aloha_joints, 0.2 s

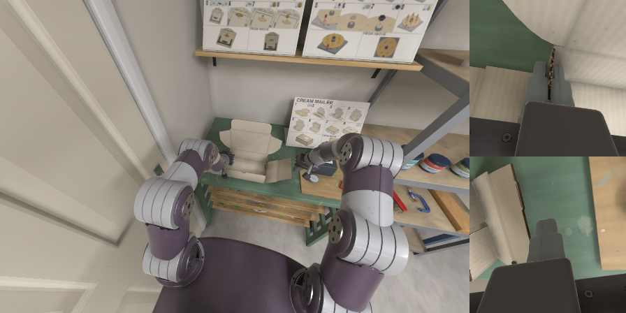R joints 6 35 21 84 33 30 -31, 566 -179 85, 28 25 -93, -1 -97 -26, 0. L joints 1 25 62 68 -1 -32 1, 621 194 44, 84 0 -55, 0 -100 0, 7. Torso joints 709. Base. Camera 19 18 733, 64 15 -75, 23 -97 0
[0.013, 0.440, 1.089, 1.180, -0.019, -0.561, 0.012, 0.07, 0.102, 0.604, 0.361, 1.462, 0.582, 0.522, -0.539, 0.00, 0.709, 0.000, 0.000, 0.000]

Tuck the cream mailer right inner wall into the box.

[0.013, 0.449, 1.097, 1.174, -0.017, -0.587, 0.011, 0.07, 0.098, 0.610, 0.357, 1.454, 0.576, 0.530, -0.536, 0.16, 0.709, 0.000, 0.000, 0.000]
